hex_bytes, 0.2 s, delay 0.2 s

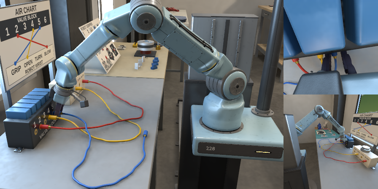R -311 467 971, -33 94 4, 11 0 99, 23. Camera 524, 0 38 93, 100 0 0

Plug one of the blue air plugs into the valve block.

7457D26AE7A98048F6AFF
